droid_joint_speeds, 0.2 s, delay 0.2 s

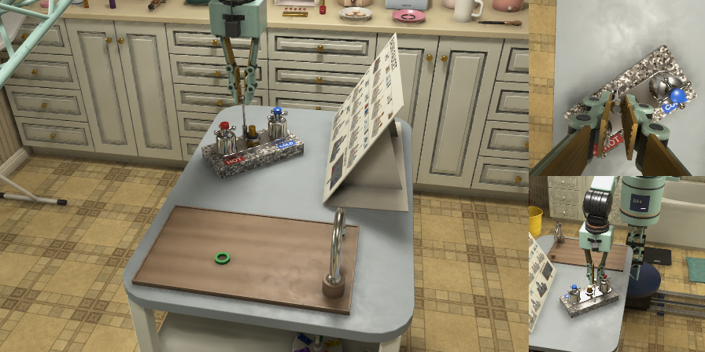R joints 6 66 53 0 61 -5, 1068 -104 161, 0 0 -100, -1 -100 0, 15. Torso joints 290. Base. Camera -140 -466 765, 80 21 -56, 23 -97 -3

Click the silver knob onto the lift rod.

[0.00, 0.01, 0.00, 0.00, -0.02, 0.00, 1.00, 0.000, 0.000, 0.000, 0.00]
